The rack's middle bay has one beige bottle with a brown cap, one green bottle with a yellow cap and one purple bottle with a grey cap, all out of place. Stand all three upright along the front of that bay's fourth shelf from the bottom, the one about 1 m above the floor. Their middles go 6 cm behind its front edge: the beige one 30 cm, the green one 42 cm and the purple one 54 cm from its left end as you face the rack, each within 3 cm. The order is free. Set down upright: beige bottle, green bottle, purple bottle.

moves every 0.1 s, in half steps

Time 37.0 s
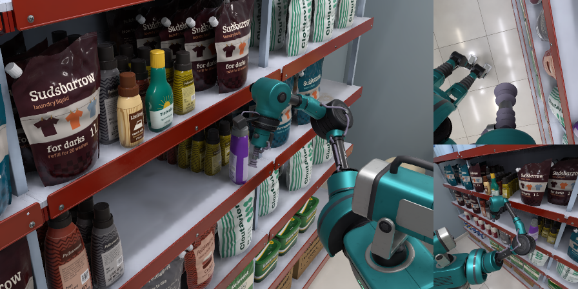C528 R523650507475593472418496558040e582641559

hold
R492510499494508498500
R480524497486522497500
R473536497481530500500
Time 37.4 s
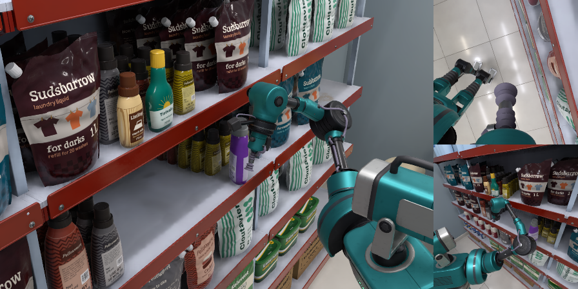C528 R520654507473591468425501566040e582643560

R472538501478530501500
R475538504476528502500
R478540509475526504500
R482536511474524508500
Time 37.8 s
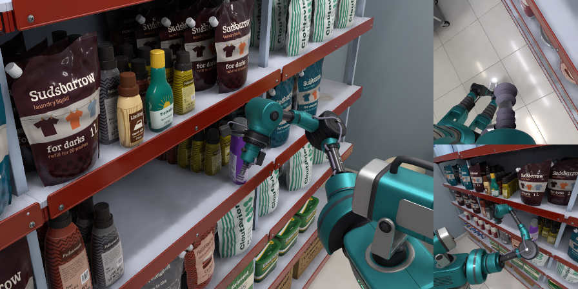C528 R515662508463583459441513579040e581653566

R484528509472522509500
R487520506469518511500e483594524
R488510498468514513500e508562515
R493504496470512513500
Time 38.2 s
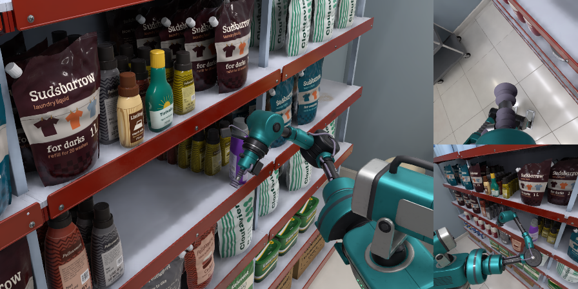C528 R512666509450568446449528581040e580671571

R498502499470512515500
R501502503470514515500
R500502506470516515500
R497502508470518513500
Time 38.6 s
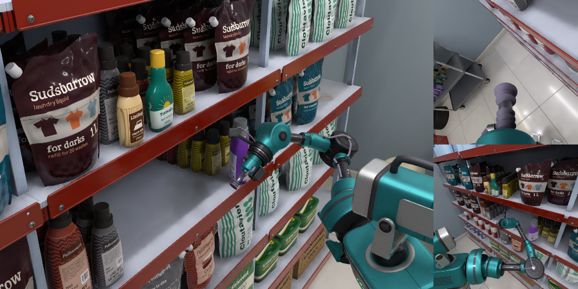C528 R512666509437548439454541579040e594672572

R496502507473522510500
R493502508476526509500
R492502510479528506500
R490500509480530502500
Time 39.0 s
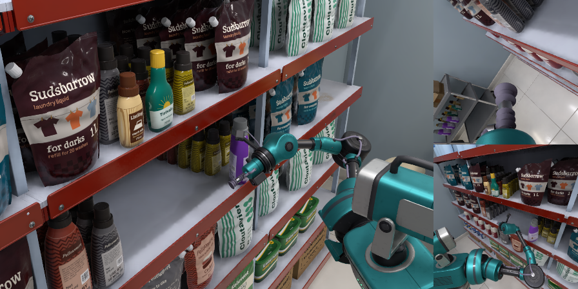C528 R510667511423533446468553578040e603672570

R486500510483532501500
R481500513485534501500
R478500514487536502500
R477504518486534504500
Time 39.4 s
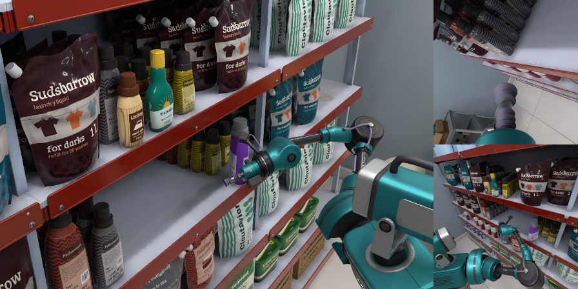C528 R506667514410527465488562577040e609657564

R479510518484530509500
R484522528485526518500e493406441
R494536536487520527500e482460477
R511550550489516532500e490520518
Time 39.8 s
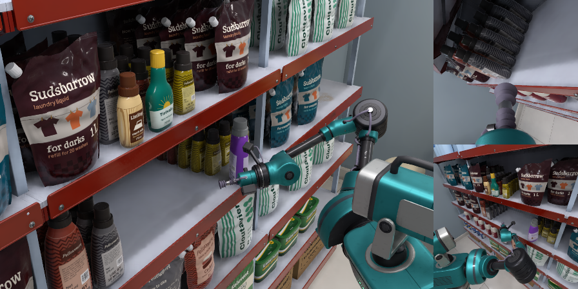C528 R503673521403509479491569572040e607639554

R530562561492510535500e504556537
R545560566493506533500e519558532
R551554568495500526500e527542515
R551548574494494517500e527520501
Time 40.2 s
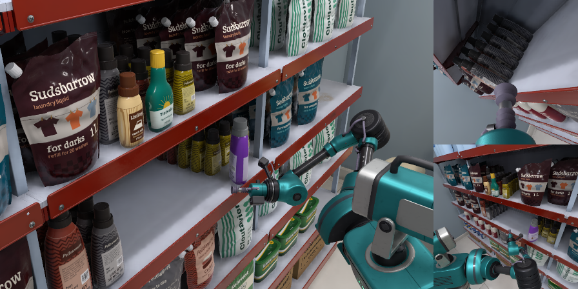C528 R513686536403486482477569568040e611650560

R550542582492490510500e511494491
R553532587492486504500e501476485
R554522590491482497500e498476487
R556510591489480490500
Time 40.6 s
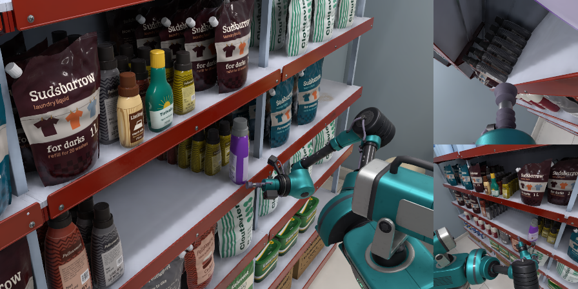C528 R526693555406483471469574560040e612647558

R555502593488482485500
R553492594489486484500
R548482594487492481500
R536476594488498479500
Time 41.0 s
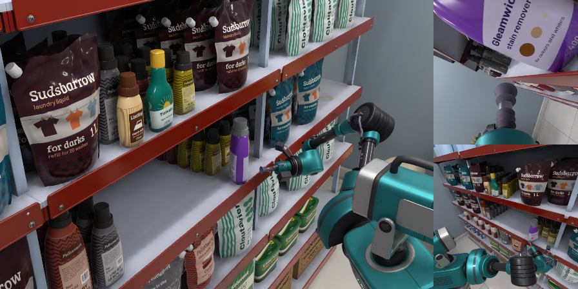C528 R537691575407493464474583550040e610642556

R520470597490502480500
R505474571494504485500
R500486532
hold
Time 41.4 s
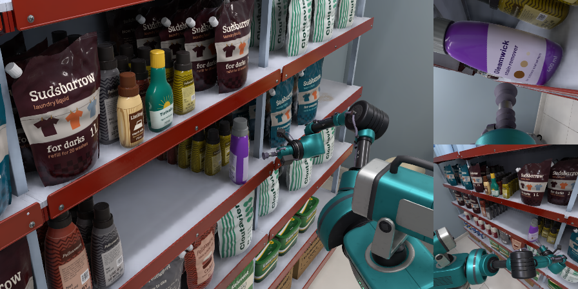C528 R539686587406500465483586547040e606640556

hold
hold
hold
R484502499500506500460
R467502497500510500500e498500499
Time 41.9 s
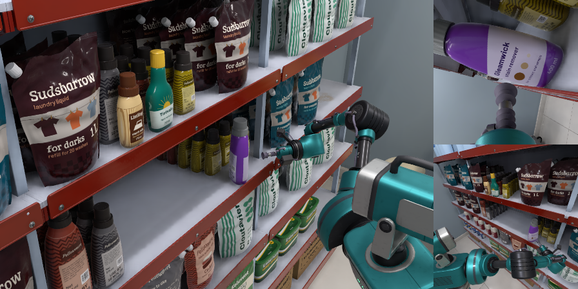C528 R538687587406500467483586548040e606640556

R456502494500510500500
R452502492500512500500
R456502492500510500500
R465500492
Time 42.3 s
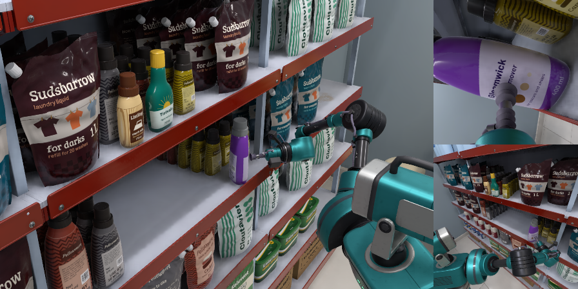C528 R528687586403500475487586549000e604640556

R477500494
R486500497
R494498500498502506500
R497494501496502511500
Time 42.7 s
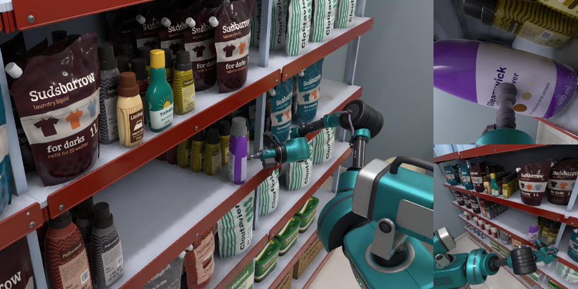C528 R524687585403498475486586548000e602641557

R500490500496500513500
R498486499498500512500
R498480499497500514500
R499476497497500516500
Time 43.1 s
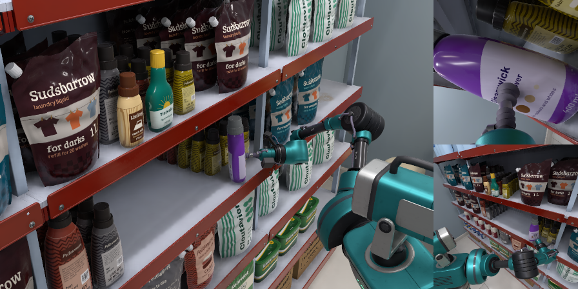C528 R524685585403490476479586546000e604643558

R501478498497500514500
R503482499498498512500
hold
R501496498499500504500
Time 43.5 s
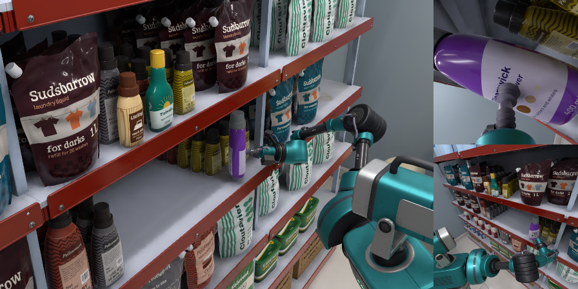C528 R524681585405481475471585545000e606644559

R501498498
hold
R498498499
R492498493499508502500
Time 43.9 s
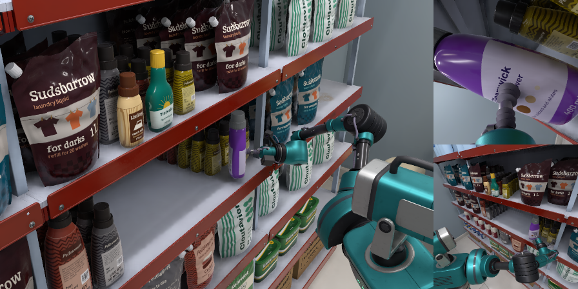C528 R524681585405480476471585544000e606644559

R487498483499516502500
R481498475501522503500
R477498469502528501500
R475498466500532500500
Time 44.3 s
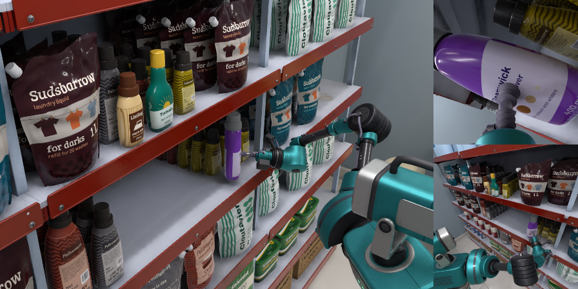C528 R520681580402480493479585549000e609643557

R474498466499532502500
R472498463499532502500
R472498463499532502500
R473498461501532503500
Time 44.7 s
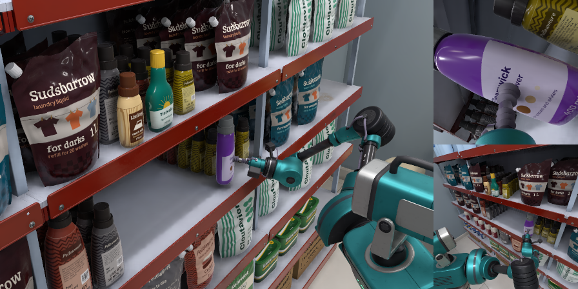C528 R513681572404480518492585552000e612646558

R471498461502532501500
R467498459500534500500
R464498456501534503500
R462500451502534501500
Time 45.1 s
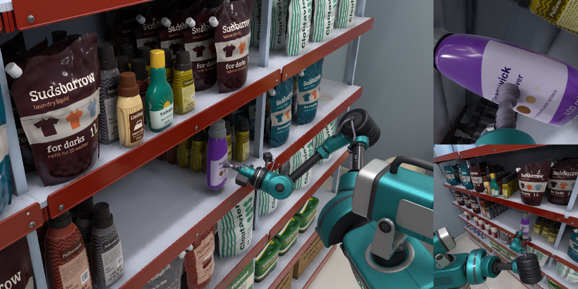C528 R506680562412479542505585552000e602651563

R458500448502534501500
R457500441502530501500
R457500439501528503500
R460500442501522503500
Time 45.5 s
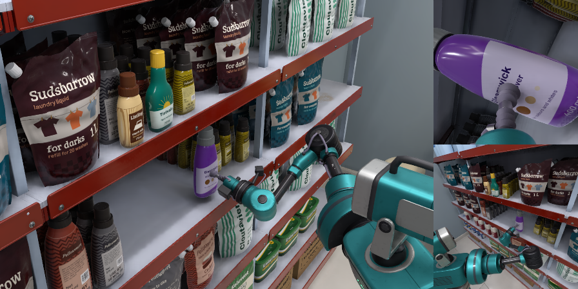C528 R497681550424480562518585550000e578671571

R466502451500516500500
R475510466500510500500
R484520480501506503500
R492522493
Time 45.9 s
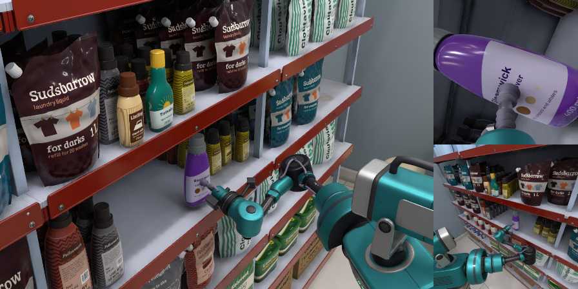C528 R491684542430480569522585547000e563692569

R496518499
R500510500502498501500
hold
R499502502501500498500
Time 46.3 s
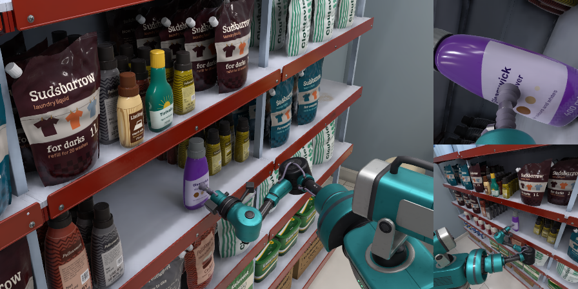C528 R491686541430479568522585548000e563693568

hold
R499502502
R500504500500500500530
hold
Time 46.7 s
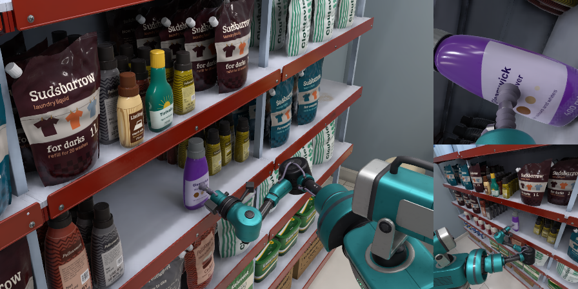C528 R491686541430480568522585548000e563693568

hold
hold
hold
hold
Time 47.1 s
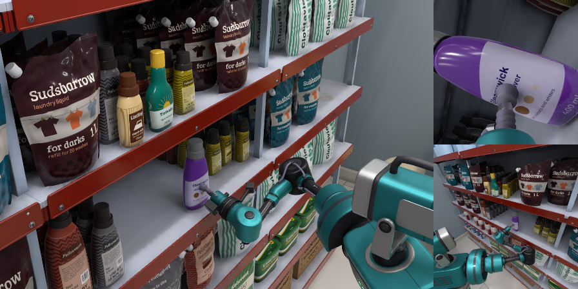C528 R491686542430480568523585548040e563694568

hold
hold
hold
R511496485500496500500
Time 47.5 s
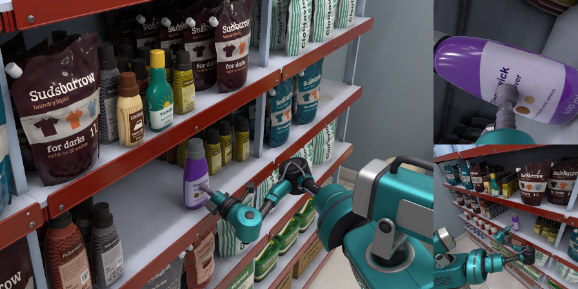C528 R491686541430480568522585548040e563694568

R523490470500492500500
R520474454498488499500
R510458444498486499500
R503444435499484497500
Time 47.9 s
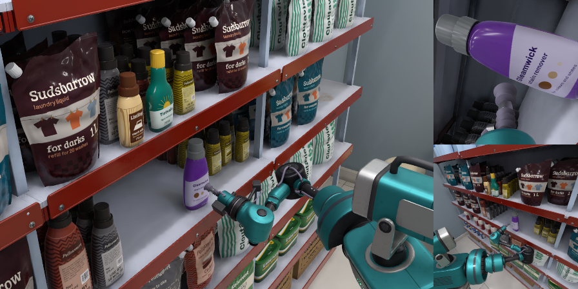C528 R494679530423481561519585549040e560697567

R498432432501482498500e437536462
R491428432502482501500e426526452
R485428432501482503500e420516443
R477426435501484504500
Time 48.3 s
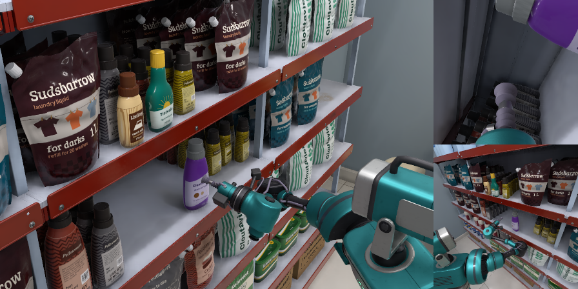C528 R492663515416481550512585551040e544703556

R471424442503486505500
R468424445503486505500
R465426446501488503500
R465426446500490500500
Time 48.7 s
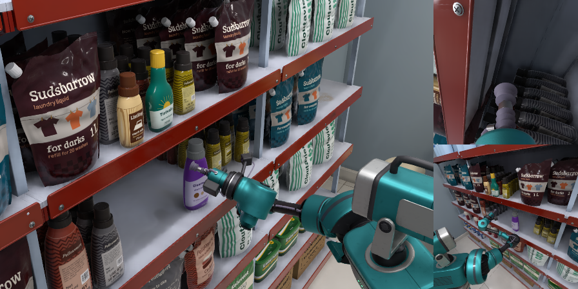C528 R485646503412479542505585553040e528700542

R464424445499492497500
R464424445497494495500
R465426446496494492500e462438432
R465426446496496488500
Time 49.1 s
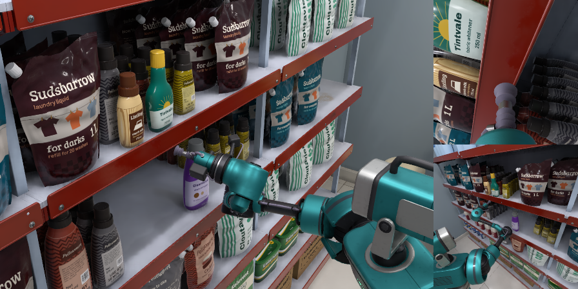C528 R476629490409485539508586551040e517688526

R465426446494498485500
R467432449494500485500
R470440456494500487500
R477452467495500490500
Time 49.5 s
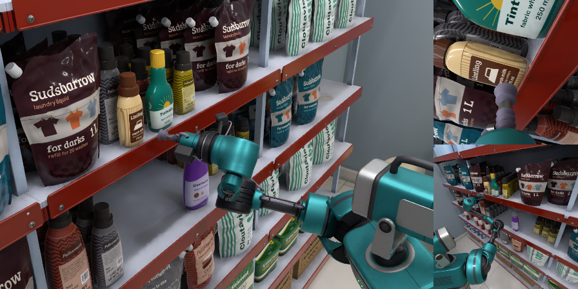C528 R470615480408497539517587547040e514672509

R485466476496500492500
R491484489497500495500
hold
hold
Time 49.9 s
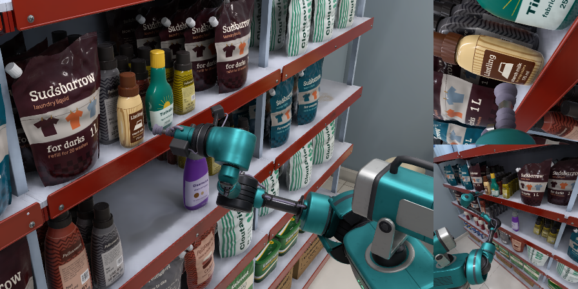C528 R468612477408500539520587546040e514667504

R500500500
R500500500500500500460
R492500504500506500500
R482500509500512500500
R473500510500514500500
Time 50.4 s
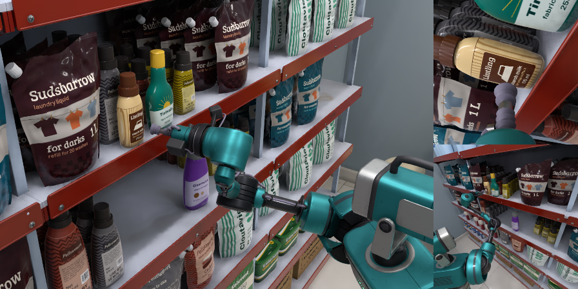C528 R466611478410500544522587545000e514667503

R470498515500516500500
R469498517502514501500
R471500516500510500500
R479500512500506500500
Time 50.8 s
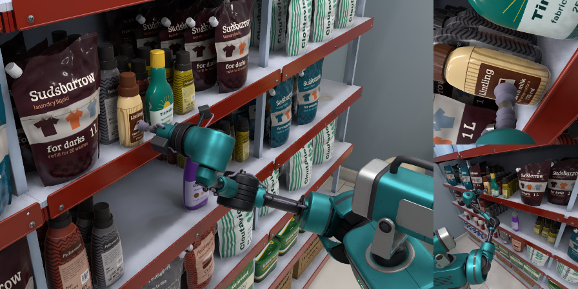C528 R459611482415500553527587542000e514665501

R489500507
R495496503
R500494500
R508486494501496503500
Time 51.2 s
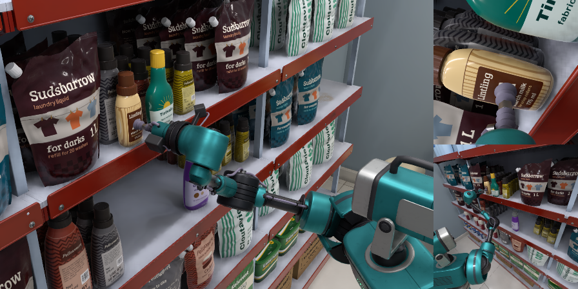C528 R458611482416500553527586542000e514665501

R516480489501492503500
R524484485501486503500
R530492480499480502500
R534496475500474500500
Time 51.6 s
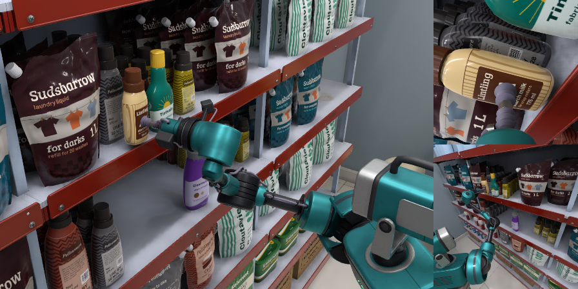C528 R463608479410499544521587545000e515664502

R539496473500472500500
R540498475500472500500
R535500476500472500500
R530498479500478500500
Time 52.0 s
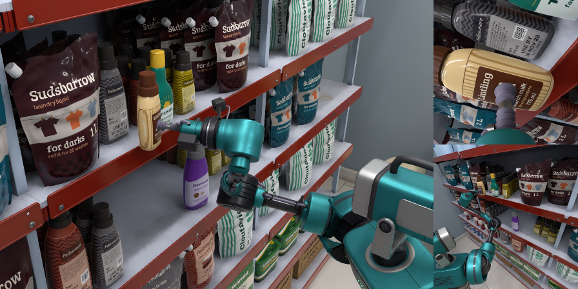C528 R471607473403499523510587549000e514667504

R523498482500484500500
R511500491500490500500
R503500499
hold
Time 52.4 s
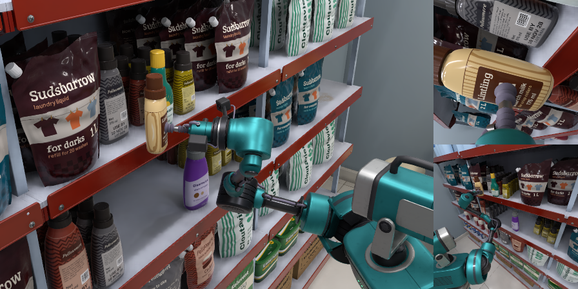C528 R474607471401499515507587549000e514667504

hold
R504524501
R504552506500498500500e495538526
R503578509
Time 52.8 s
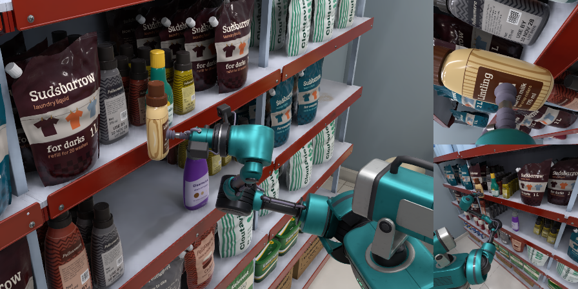C528 R475613471401498515506587550000e513672506

R505594510500498500500
R507602511
R508604513500498500500
R506606513501498498500
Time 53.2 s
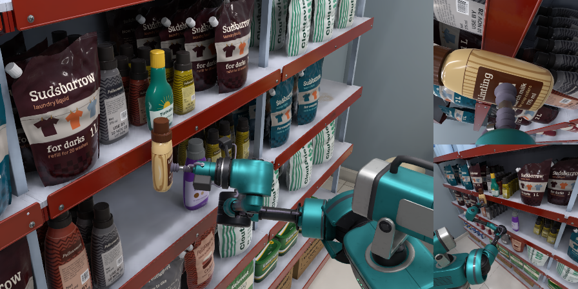C528 R476635474401498513505587550000e514690515

R507606511501498498500
R507606511500498500500
R506606513
R501606515500502500500
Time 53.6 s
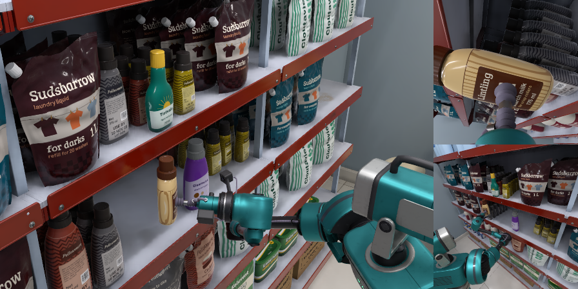C528 R478659477401498512504587550000e521707525

R496602518500508500500
R483594524501520498500
R471580530501530498500
R464560530500534500500
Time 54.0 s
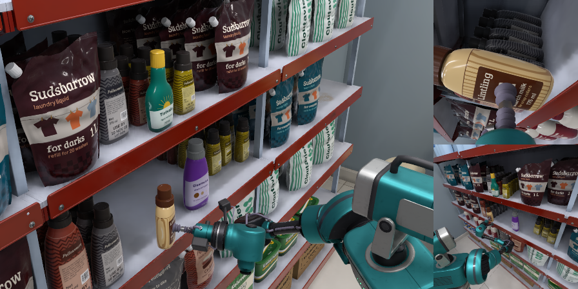C528 R475680482403499525512587549000e528718530

R465542528500532500500
R468528525500530500500e492500487
R471522522500530500500
R472516520500528500500
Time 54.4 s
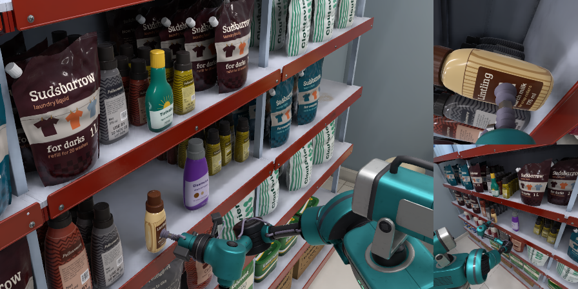C528 R467688488412499548523587544000e527720526

R475512519500524500500
R475508517500522500500
R478508516500520500500
R481512513500518500500e496506480
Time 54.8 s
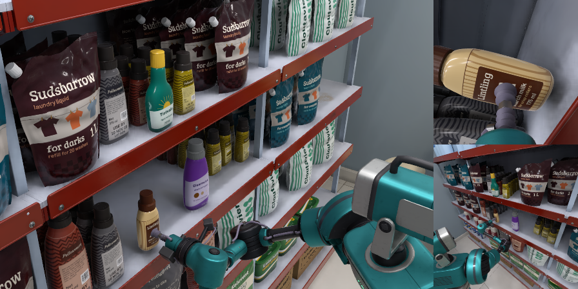C528 R462690492421499561530587540000e525719522

R483516513500514500500e501516477
R487518508500508500500
R492518504502504501500
R497510503
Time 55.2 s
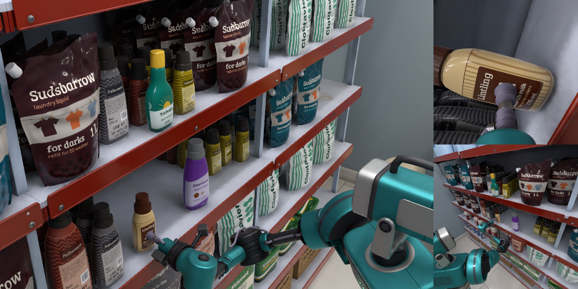C528 R459694494427498568533587537000e525722519

R499504502
hold
hold
R500502500499500497530
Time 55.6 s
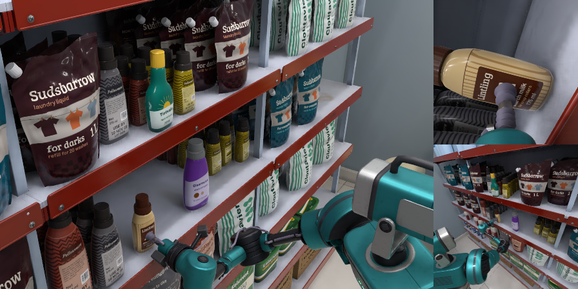C528 R459694494427498568533587538000e525722519

R503502499e502508494
R503502499500500500500e503510492
hold
hold
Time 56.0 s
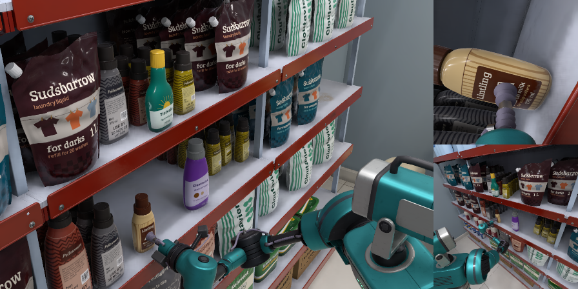C528 R459695494427499568533587537040e526723518

hold
hold
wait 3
R515498486501498503500e505512491
R533496471504494506500e513526481
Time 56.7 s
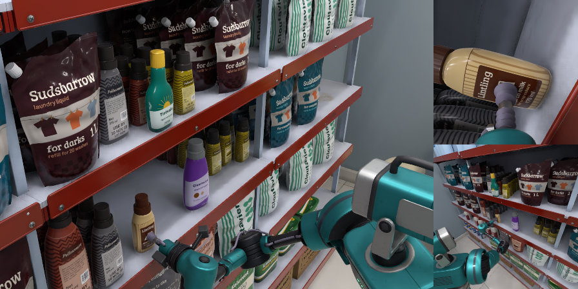C528 R460694493427498568532587538040e526724517

R551486462509490510500e520538477
R561468462512490515500e523540474
R558444471514492515500e515530467
R547422484513498513500e503514461
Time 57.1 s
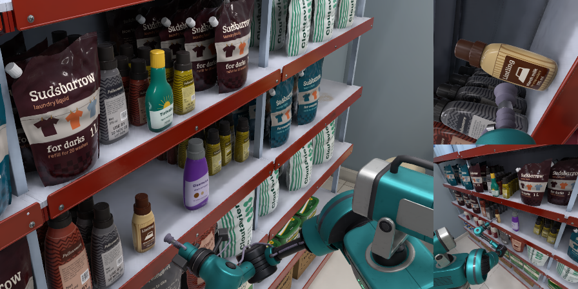C528 R472687485423486562521586547040e530732511

R532408500509504511500e486496455
R518400510506508508500e472476457
R512398515503510503500
R509396516501508503500
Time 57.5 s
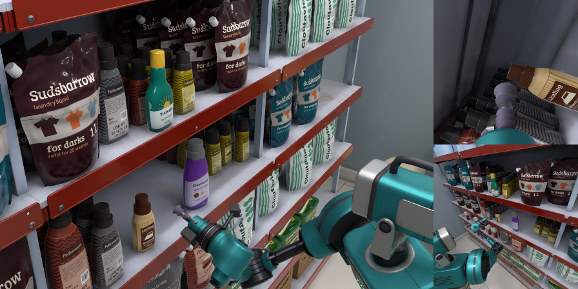C528 R477665487427479565519585550040e525727502

R507396517500504500500e462440468
R507398517499502497500e468438458
R507398517496498494500
R506398519492496493500
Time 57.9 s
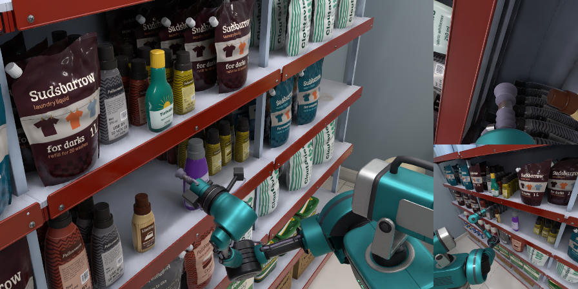C528 R479645490428481566522585548040e517712494

R506398519491492490500
R506398519491490489500e482404460
R507404517491490489500e492406455
R506416515491490489500
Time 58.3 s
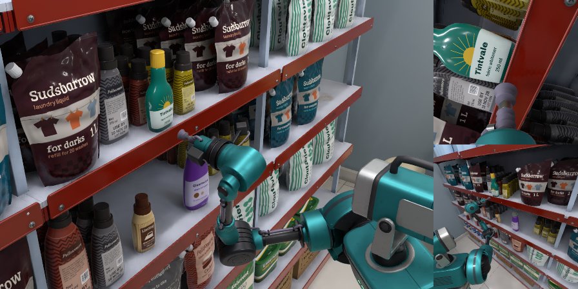C528 R480620495422493562526586543040e513691485

R504434514492492491500
R502454511494494494500
R501476504
R500492500
